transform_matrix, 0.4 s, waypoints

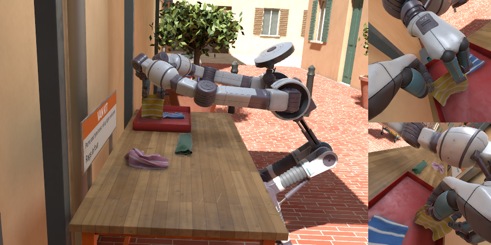R 833 -46 1018, 0 5 -100, -1 100 5, 1, tips 21 49 152, 30 70 154, 6 70 153. L 935 -44 1018, 1 -5 -100, 0 100 -5, 0, tips 23 -49 152, 30 -70 154, 6 -69 154. Base. Camera 692 2260 1459, 0 -97 -26, -100 -1 4
right matrix: -1.000 -0.007 -0.001 0.833 -0.007 0.999 0.050 -0.046 0.000 0.050 -0.999 1.018; gripper: 0.001; thumb: 0.021 0.049 0.152; index: 0.030 0.070 0.154; middle: 0.006 0.070 0.153
left matrix: -1.000 0.004 0.006 0.935 0.004 0.999 -0.049 -0.044 -0.006 -0.049 -0.999 1.018; gripper: 0.000; thumb: 0.023 -0.049 0.152; index: 0.030 -0.070 0.154; middle: 0.006 -0.069 0.154
base: 0.000 0.000 0.000

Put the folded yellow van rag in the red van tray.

right matrix: -1.000 -0.007 -0.001 0.833 -0.007 0.999 0.050 -0.048 0.000 0.050 -0.999 0.999; gripper: 0.000; thumb: 0.023 0.062 0.148; index: 0.030 0.059 0.150; middle: 0.006 0.067 0.152
left matrix: -1.000 0.004 0.006 0.936 0.003 0.999 -0.050 -0.047 -0.006 -0.050 -0.999 0.999; thumb: 0.023 -0.063 0.147; index: 0.029 -0.059 0.150; middle: 0.006 -0.064 0.152
